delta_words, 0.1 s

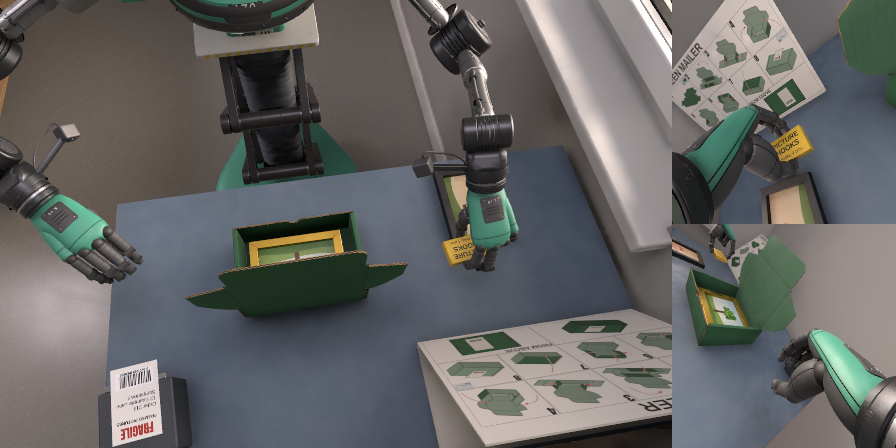R -347 654 228, 27 94 -20, 76 -34 -56, 29, tips 15 25 124, 21 69 125, 4 69 125, -12 70 121, -28 72 109. L 234 706 261, 1 100 -3, -24 3 97, 40, tips 15 -19 124, 24 -73 126, 7 -73 125, -10 -42 56, -22 -42 51. Base. Camera 1626, 0 92 40, 100 0 0

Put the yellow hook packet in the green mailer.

R right 0 close 1t500501500i500500500m500500500r500500500l500500500 L left 38 up 14 away 39 cw 2 close 15t501485497i499508499m500508498r500500501l500500500 B500500500
